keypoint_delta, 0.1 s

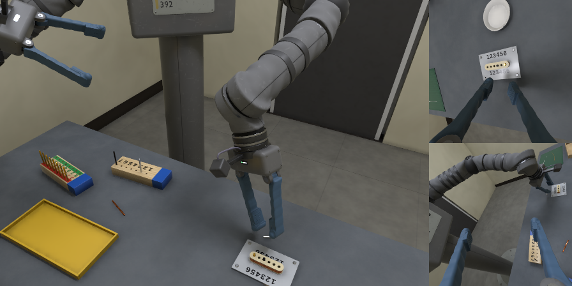R -250 234 654, 89 43 18, -1 40 -91, 124. L 106 491 427, 22 91 -35, -59 41 70, 32. Camera 548, 1 57 82, 100 -1 0

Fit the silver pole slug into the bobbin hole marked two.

R500500500500500500500500500 L517505508462495482495512518
